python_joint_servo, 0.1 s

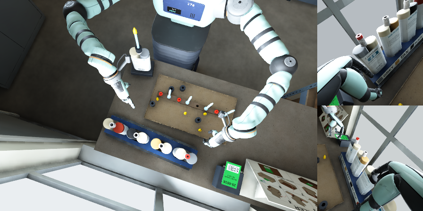R joints 89 56 -55 92 112 -78 52, 567 -85 311, -13 22 -97, 86 52 0, 61, tips 13 -11 103, 13 89 104, 5 37 63. L joints 80 69 -68 75 122 -66 28, 617 287 198, -20 -24 -95, -95 27 13, 18, tips 13 -18 104, 13 -60 106, 5 -36 62. Torso joints 229. Base. Camera 721 90 1061, -20 -7 -98, -31 95 0
right.servo_j([1.549, 0.981, -0.968, 1.607, 1.952, -1.360, 0.907])
right.gripper.move(0.061)
right.move_thumb(0.013, -0.011, 0.103)
right.move_index(0.013, 0.089, 0.104)
right.move_middle(0.005, 0.037, 0.063)
left.servo_j([1.398, 1.202, -1.192, 1.308, 2.129, -1.148, 0.492])
left.gripper.move(0.018)
left.move_thumb(0.013, -0.018, 0.104)
left.move_index(0.013, -0.060, 0.106)
left.move_middle(0.005, -0.036, 0.062)
torso.move(0.229)
base.move(0.000, 0.000, 0.000)

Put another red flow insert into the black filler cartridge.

right.servo_j([1.549, 0.980, -0.968, 1.606, 1.952, -1.361, 0.907])
right.move_thumb(0.013, -0.010, 0.104)
right.move_middle(0.005, 0.036, 0.063)
left.servo_j([1.252, 1.184, -1.077, 1.183, 2.437, -1.311, 0.124])
left.move_middle(0.005, -0.036, 0.063)
